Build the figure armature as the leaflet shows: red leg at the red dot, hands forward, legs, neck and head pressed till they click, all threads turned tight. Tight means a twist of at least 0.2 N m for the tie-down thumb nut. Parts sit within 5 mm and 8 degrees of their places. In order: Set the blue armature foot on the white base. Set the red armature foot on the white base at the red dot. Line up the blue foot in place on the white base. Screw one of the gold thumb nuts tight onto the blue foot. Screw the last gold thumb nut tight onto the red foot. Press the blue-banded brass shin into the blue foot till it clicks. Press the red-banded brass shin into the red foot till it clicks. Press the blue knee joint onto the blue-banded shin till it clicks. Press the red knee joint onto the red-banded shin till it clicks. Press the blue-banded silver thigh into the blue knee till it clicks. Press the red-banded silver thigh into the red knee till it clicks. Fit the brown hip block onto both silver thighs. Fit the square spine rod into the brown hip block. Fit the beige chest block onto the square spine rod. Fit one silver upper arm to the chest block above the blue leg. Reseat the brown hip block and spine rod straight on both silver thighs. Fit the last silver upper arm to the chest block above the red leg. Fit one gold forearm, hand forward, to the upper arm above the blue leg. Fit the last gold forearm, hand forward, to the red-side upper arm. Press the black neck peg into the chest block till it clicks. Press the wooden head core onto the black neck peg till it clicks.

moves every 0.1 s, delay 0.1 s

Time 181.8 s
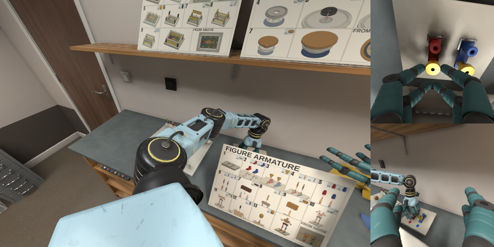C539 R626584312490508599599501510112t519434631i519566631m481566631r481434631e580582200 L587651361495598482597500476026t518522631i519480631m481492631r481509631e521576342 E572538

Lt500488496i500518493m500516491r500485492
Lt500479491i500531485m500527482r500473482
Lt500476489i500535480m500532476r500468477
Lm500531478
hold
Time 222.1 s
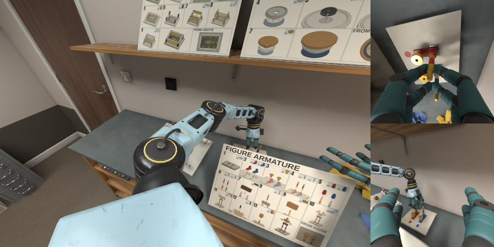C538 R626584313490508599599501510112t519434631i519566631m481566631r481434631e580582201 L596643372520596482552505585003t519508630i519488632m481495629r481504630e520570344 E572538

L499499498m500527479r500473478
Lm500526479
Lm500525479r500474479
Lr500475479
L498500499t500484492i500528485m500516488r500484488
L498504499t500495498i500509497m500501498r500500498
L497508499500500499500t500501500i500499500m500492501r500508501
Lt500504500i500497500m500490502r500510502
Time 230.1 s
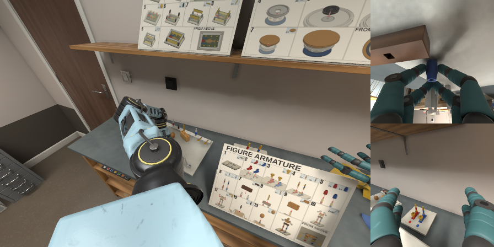C539 R627583312490508599599501510112t519434631i519566631m481566631r481434631e581582200 L469656379520585451593500537018t518516632i519482632m481494632r481507632e448566343 E572538

L546472501501492501500t500478487i500536478m500535473r500467475e499493500
L560475503502490501500t500479489i500534479m500534474e505498504
L569479503502488501500t500479489i500534480r500468476
L573482504502488500500m500534475
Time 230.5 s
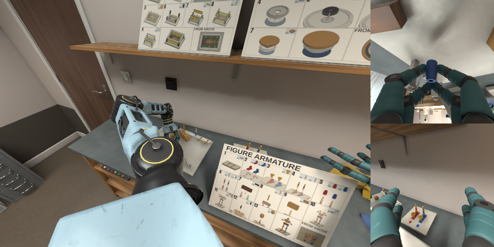C538 R627584312490508599599501510112t519434631i519566631m481566631r481434631e581582201 L483648381522586454590501545013t518514629i519484631m481496631r481505631e447564343 E572538

L575483503501487500500
L576484502501487500500
L576485500501486500500
L576485499501486499500
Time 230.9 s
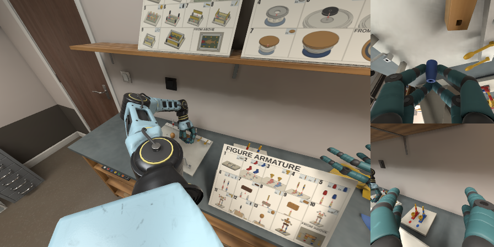C539 R627584312490508599599501510112t519434631i519566631m481566631r481434631e581582201 L508643382527587459582501557013t518514629i519484631m481496631r481505631e453563347 E572538

L576484497501486499500
L576484496501486499500
L576484494501486499500
L576484492501487499500
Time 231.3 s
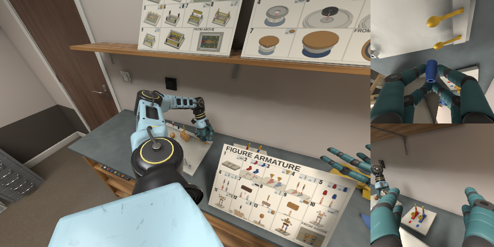C539 R627584312490508599599501510112t519434631i519566631m481566631r481434631e580582200 L535638382534587465572501570013t518514629i519484631m481496631r481505631e464563351 E572538

L576483490501487499500
L575483487500486498500e545496506
L574483484500486498500e546494503
L573483480500486498500e546493501
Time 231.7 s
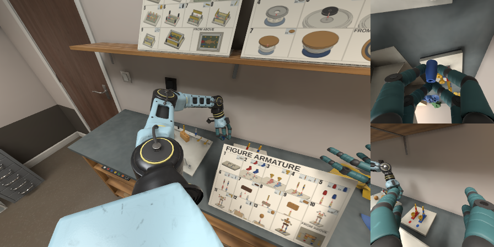C539 R627584312490508599599501510112t519434631i519566631m481566631r481434631e580582200 L561633380539587470560500580013t518514629i519484631m481496631r481505631e478563354 E572538

L573483478500487498500e549494497
L572484477500487497500
L568487478500487497500
L564492478500488497500
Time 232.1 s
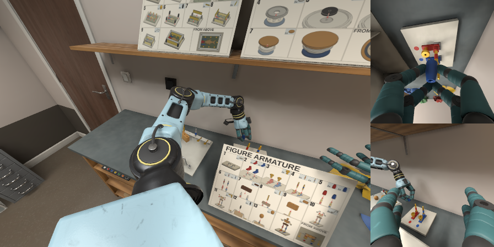C539 R627584312490508599599501510112t519434631i519566631m481566631r481434631e580582200 L586627374545586476547500588013t518514629i519484631m481496631r481505631e495561354 E572538

L552499481500490498500
L537507486500493498500
L521509492
L509507496
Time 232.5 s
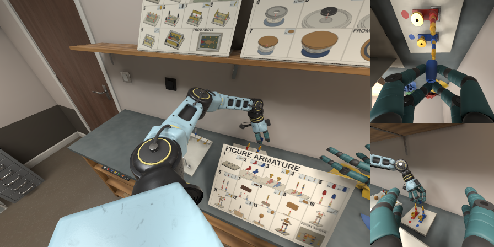C538 R626584312490508599599501510112t519434631i519566631m481566631r481434631e580582201 L606626368549585481536501593013t518514629i519484631m481496631r481505631e509561350 E572538

hold
L499500499t500480491i500535479
hold
L499499499500499500500
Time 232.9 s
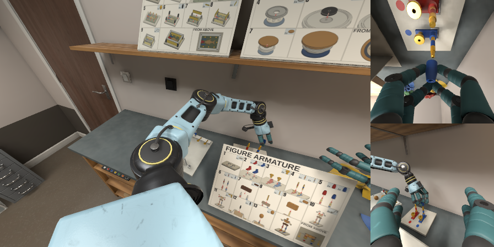C539 R626584312490508599599501510112t519434631i519566631m481566631r481434631e580582200 L608628367550585481535500594013t518514630i519484631m481496631r481505631e511562349 E572538

hold
hold
hold
L498500499500500501500
L498501500499500501500
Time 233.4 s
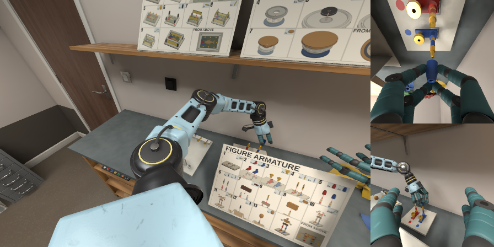C539 R626584312490508599599501510112t519434631i519566631m481566631r481434631e580582200 L608628367550585482534500594013t518514630i519484630m481496631r481505631e511562349 E572538

L498503500
L499504499499500501500
L499505499
L499505499
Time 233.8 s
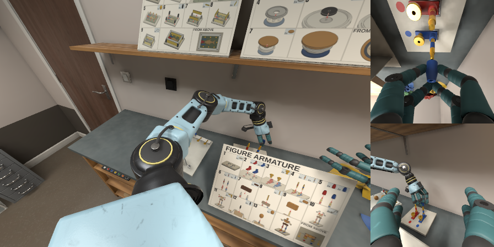C539 R626584312490508599599501510112t519434631i519566631m481566631r481434631e580582200 L608630368549585481534502594013t518514630i519484630m481496631r481505631e512563348 E572538

L498505498
L498505498
L499505498
L499506499
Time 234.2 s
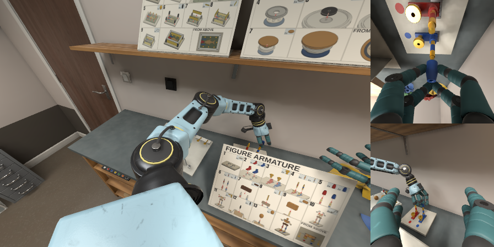C539 R626584312490508599599501510112t519434631i519566631m481566631r481434631e580582200 L608632368549585480534502594013t518514630i519484630m481496631r481505631e513564348 E572538

L499506498
L499506499
L499505499
hold
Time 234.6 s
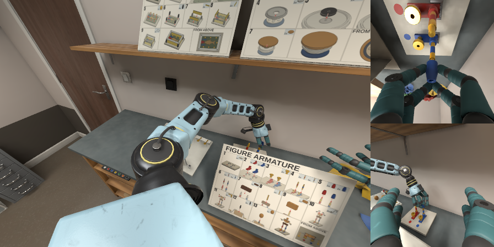C538 R626584312490508599599501510112t519434631i519566631m481566631r481434631e580582201 L608634368549585481534502594013t518514630i519485630m481496631r481505631e514565348 E572538

hold
hold
L499503499
L499505499
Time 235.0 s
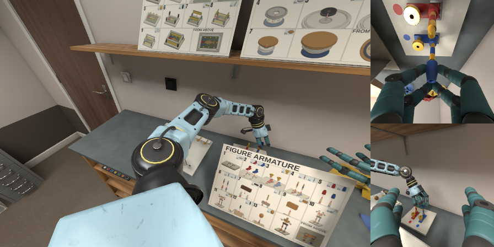C538 R626584313490508599599501510112t519434631i519566631m481566631r481434631e580582201 L608634368549585481534502594013t518514630i519484630m481496631r481505631e514565348 E572538

L499507499
L499509499
L499510499
L499512499
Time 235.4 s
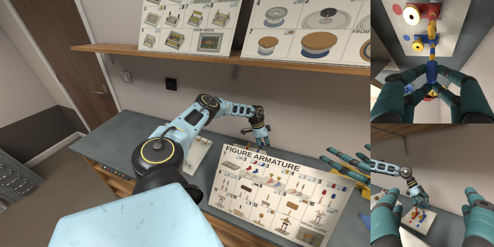C538 R627584313490508599599500510112t519434631i519566631m481566631r481434631e580582201 L609635368549585481534502594013t518514630i519485630m481496631r481505631e515566348 E572538

L499512499
hold
Lt501479490i499534480
Li499534480
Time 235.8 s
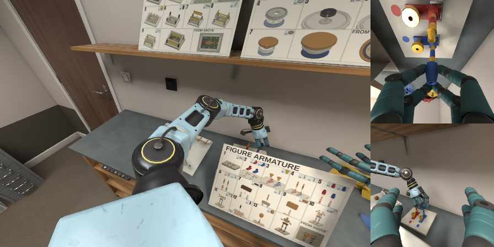C538 R627584313490508599599500510112t519434631i519566631m481566631r481434631e581582202 L609637368549585481534502594013t518514630i519485630m481496631r481505631e516567348 E572538

Li499534480
Li499534479
L500500500i499534479
Li499534479
Li499534479
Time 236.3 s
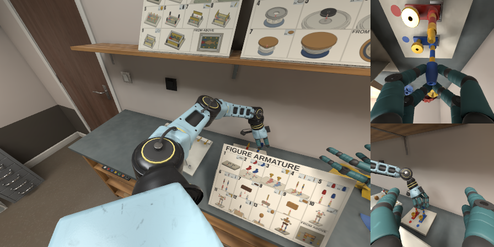C538 R627584313490508599599501510112t519434631i519566631m481566631r481434631e580582202 L609637368549585481534502594013t518514630i519485630m481496631r481505631e516567348 E572538

Li499534479
Li499534479
L499499499i499534479
hold
Lm500532475r500469476
Lr500470476
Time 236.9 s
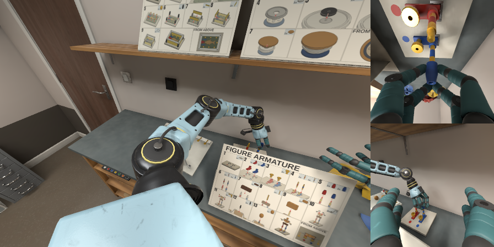C538 R626584313490508599599501510112t519434631i519566631m481566631r481434631e580582201 L609636368549585480534502594013t518514630i519484630m481496631r481505631e515567347 E572538

L499499498m500531475r500471476
Lm500530475r500472477
Lr500472477
L499499499m500528476r500472478
L499500499t500485494i500525487m500519485r500481486
L499504499t500496498i500508497m500501497r500499497
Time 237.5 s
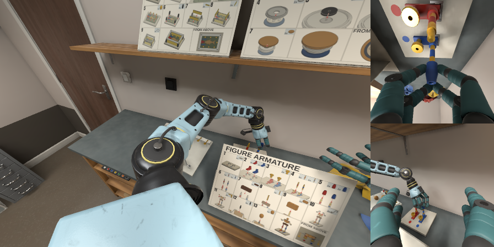C538 R626584312490508599599501510112t519434631i519566631m481566631r481434631e580582201 L609636368549585481534502594013t519514630i519484630m481497629r481506629e515566347 E572538

L498507499t500501500i500499500m500492501r500508501
L498507499t500504500i500497500m500490502r500511502
Lt500506500i500495500m500487502r500513502
L499502498t500520501i500481500m500472502r500525502
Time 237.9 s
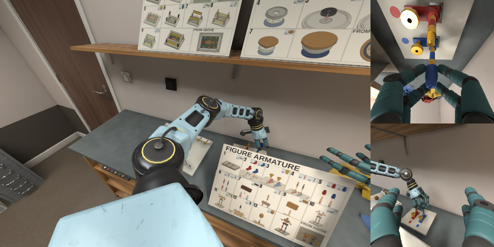C538 R626584312490508599599501510112t519434631i519566631m481566631r481434631e580582201 L608638368549585480534502594019t518517630i519481631m481490629r481513629e515567347 E572538

Lt500519501i500476500m500473502r500524502
Lt500513501i500485500m500480501r500518501
Li500495500
Li500502500r500502500
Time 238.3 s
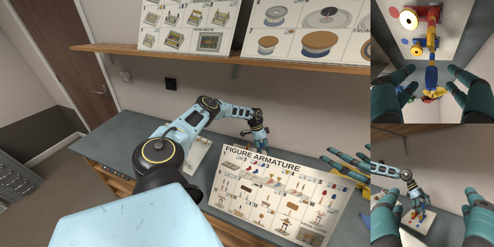C539 R626584312490508599599501510112t519434631i519566631m481566631r481434631e580582200 L608639368549585481534502594056t518535631i519462631m481464632r481536631e515567347 E572538

L499497499m500500499
L499490499
L497481499m500501500r500499500
L489473500500498501500
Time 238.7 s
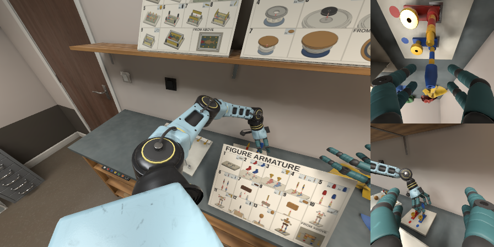C539 R626584312490508599599501510112t519434631i519566631m481566631r481434631e580582200 L608637368549585481534502594054t518535631i519464631m481463631r481537631e514567347 E572538

L478469502500496502500m500501500r500499500
L459478507499492504500
L443490510498489505500r500499500
L432500513497487506500m500501500r500499500
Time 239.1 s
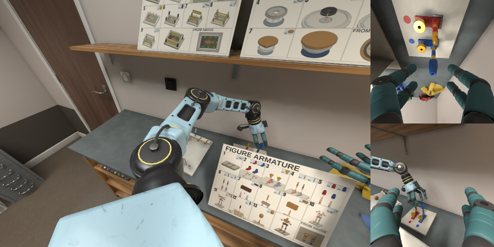C538 R626584312490508599599501510112t519434631i519566631m481566631r481434631e580582201 L599629370548586484528503596054t518535631i519465631m481464631r481536631e506561351 E572538

L427505514497486507500
L425506514497486507500r500499500
L425507514498485507500
L426507514498485507500
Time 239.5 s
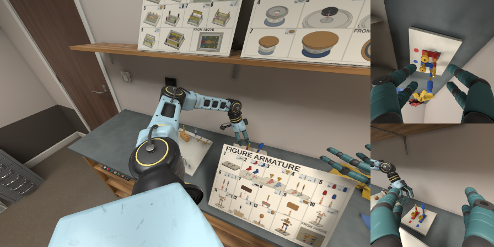C539 R626584312490508599599501510112t519434631i519566631m481566631r481434631e580582200 L575630375544589489511507599054t518535631i519465631m481465631r481536631e484560354 E572538

L426507514498485507500
L425507515498485507500
L425507515499485506500e448513481
L425507515499484506500
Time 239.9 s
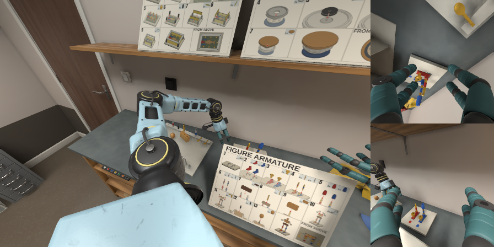C539 R627584312490508599599501510112t519434631i519566631m481566631r481434631e580582201 L550633380539592495492509599054t518535631i519465631m481465631r481535631e464563351 E572538

L425507515499484506500
L425507515499484506500
L425507515500484505500e462506473
L425507515500484505500
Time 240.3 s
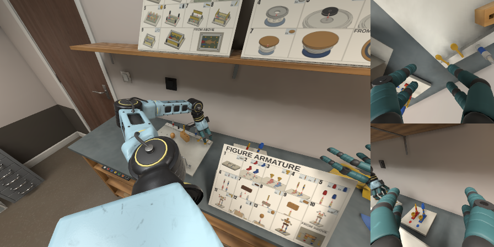C539 R627584312490508599599501510112t519434631i519566631m481566631r481434631e581582201 L525635386534594501473509596054t518535631i519465631m481465631r481535631e447567343 E572538

L425507515500484504500
L425507515501484504500e473501474
L425506515501484504500e475501473
L425506515501484504500e479501475
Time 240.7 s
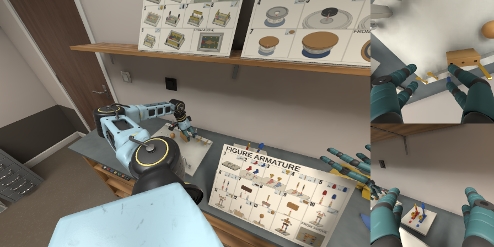C539 R627584312490508599599501510112t519434631i519566631m481566631r481434631e581582201 L500638392529595507455507589054t518535631i519465631m481465631r481535631e435568333 E572538

L425506515501484504500e483500478
L426507515501483503500e486499481
L426507515502483503500e488501482
L428508515502484503500e491502485
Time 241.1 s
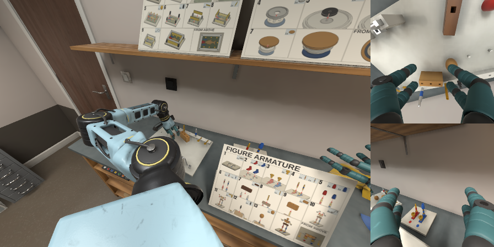C538 R627584312490508599599501510112t519434631i519566631m481566631r481434631e581582201 L475641397524596513439504579054t518535631i519465631m481465631r481535631e429568324 E572538

L431509514502485502500e494506488
L437512513502486502500
L445516511502488502500
L460518507502491502500
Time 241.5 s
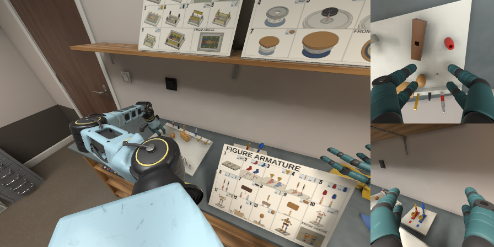C538 R627584312490508599599501510112t519434631i519566631m481566631r481434631e581582201 L452644403519596519426502567054t518535631i519465631m481465631r481535631e426570320 E572538

L475517504502494501500
L488511502
L496505500
hold
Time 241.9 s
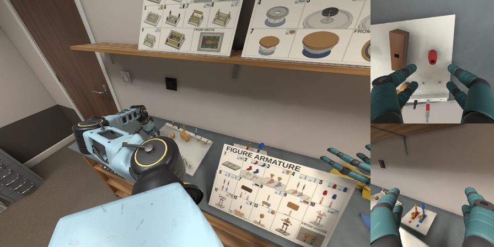C539 R627584312490508599599501510112t519434631i519566631m481566631r481434631e581582201 L443650405517596522421500562054t518535631i519465631m481465631r481535631e427572320 E572538

hold
hold
L499506499t500495500i500505500m500505500r500495500
L499514499
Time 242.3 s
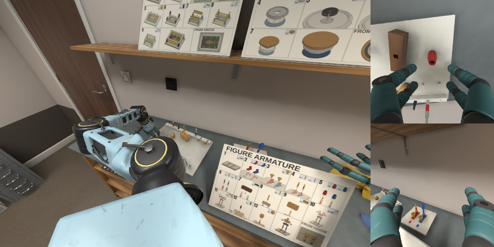C538 R627584312490508599599501510112t519434631i519566631m481566631r481434631e581582201 L443650405517596522421500562054t518535631i519465631m481465631r481535631e427573320 E572538

L499519498t500495500i500505500m500505500r500495500
L499520498t500495500i500505500m500505500r500495500
L500517498t500495500i500505500m500505500r500495500e505512503
L500513499t500495500i500505500m500505500r500495500
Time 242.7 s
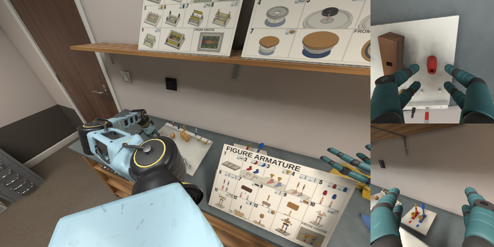C539 R627584312490508599599501510112t519434631i519566631m481566631r481434631e581582201 L443656404517596522421500562042t518529631i519470631m481470631r481530631e428575321 E572538

Lt500495500i500505500m500505500r500495500
L500503499t500495500i500505500m500505500r500494500
Lt500495500i500505500m500505500r500494500
Lt500495500i500505500m500505500r500494500
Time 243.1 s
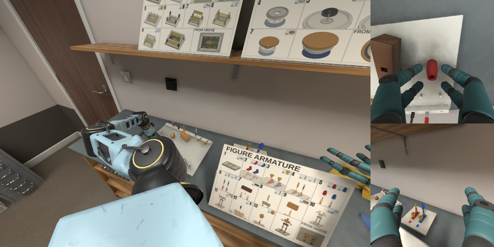C539 R627584312490508599599501510112t519434631i519566631m481566631r481434631e581582201 L443660405517596522421500562031t518523631i519476631m481476631r481524631e429578321 E572538

Lt500495500i500505500m500505500r500494500
Lt500495500i500505500m500505500r500494500
Lt500495500i500505500m500505500r500494500
Lt500495500i500505500m500505500r500494500
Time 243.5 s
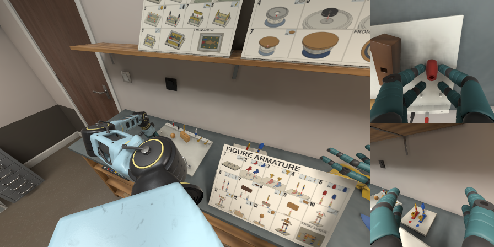C539 R627584312490508599599501510112t519434631i519566631m481566631r481434631e581582201 L443660405517596522421500562020t518517631i519481631m481481631r481517631e429578321 E572538

Lt500499500i500500499m500505500r500494500
Li500500499m500505500r500494500
Lm500505500r500494500
Lt500500499m500505500r500494500
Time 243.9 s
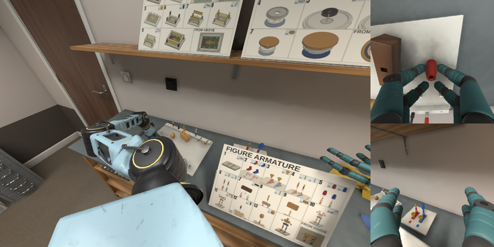C539 R627584312490508599599501510112t519434631i519566631m481566631r481434631e581582201 L443660405517596522421500562019t518516632i519481631m481487631r481511631e429578321 E572538

Li500499500m500505500r500494500
Lm500505500
Lm500505500
Lt500496498i500507498m500507497r500493496
